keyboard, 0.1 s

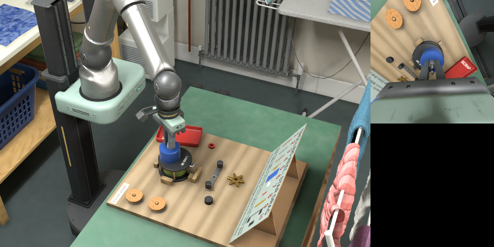R -57 1058 1140, 0 100 0, -57 0 82, 14. Camera 1190, -1 65 76, 100 1 0

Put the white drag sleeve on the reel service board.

> r11 x3
